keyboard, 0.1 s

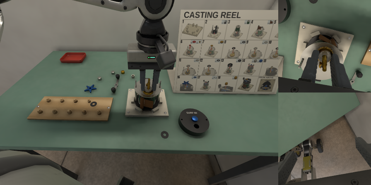R 465 127 121, 0 100 0, 93 0 -37, 110. L 29 239 265, 0 100 -2, -100 0 1, 23. Base. Head 22 45. Camera 1202, 0 71 70, 100 0 0

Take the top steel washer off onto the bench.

L> r1 x10
